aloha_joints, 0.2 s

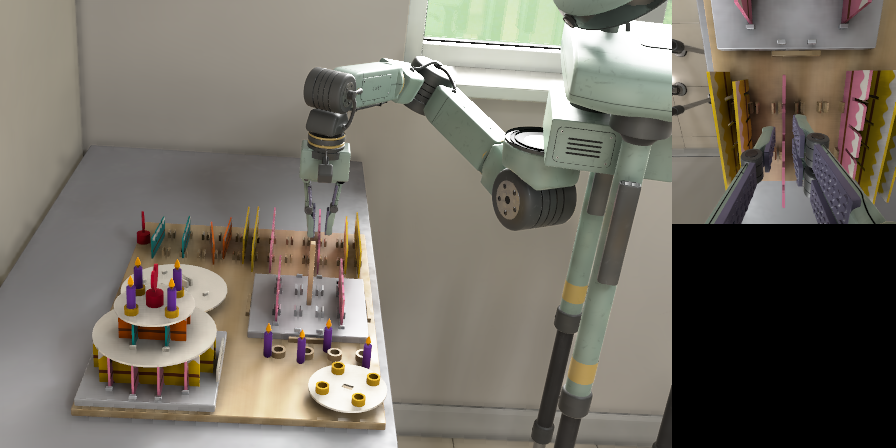R joints 54 103 -70 124 -67 99 -28, 588 66 881, 0 0 -100, 98 20 0, 18. Torso joints 545. Camera 336 1499 1570, 14 -89 -43, -98 -19 7
[0.950, 1.805, -1.216, 2.156, -1.178, 1.726, -0.489, 0.15, 0.545]

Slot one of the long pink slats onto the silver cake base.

[0.953, 1.790, -1.240, 2.175, -1.202, 1.709, -0.483, 0.15, 0.545]
